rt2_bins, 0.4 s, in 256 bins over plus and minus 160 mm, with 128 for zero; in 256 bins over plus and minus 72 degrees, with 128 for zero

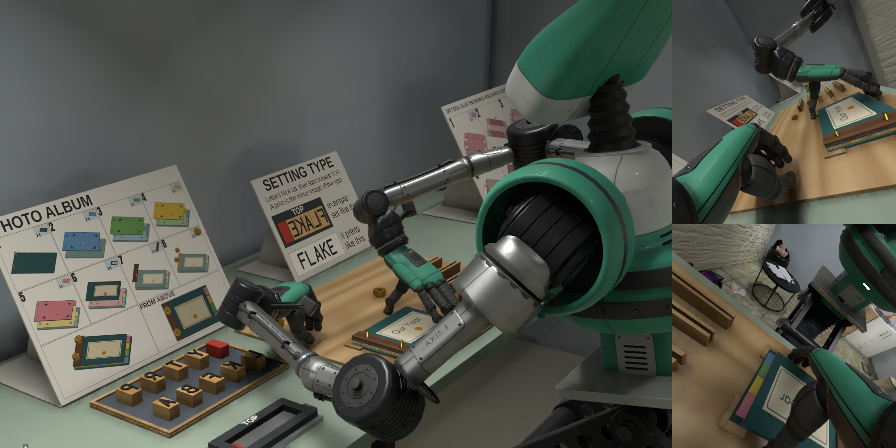R 417 -94 798, 0 0 -100, -100 1 0, 96, tips 12 -23 117, 21 116 117, 4 118 118, -13 119 115, -27 109 99. L 540 71 806, -4 -51 -86, -25 84 -49, 12, tips 15 -34 124, 21 -61 126, 4 -61 125, -12 -61 122, -28 -64 109. Base. Camera -424 1378 1522, 55 -78 -31, -82 -57 0

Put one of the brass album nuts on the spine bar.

0 131 126 139 128 128 126 0 130 127 127 128 129 128 128 128 128 128 128 128 128 130 127 128 128 128 128 128 128 170 128 128 128 128 128 128 128 128 128 128 128 128 128 128 128 128 128 128
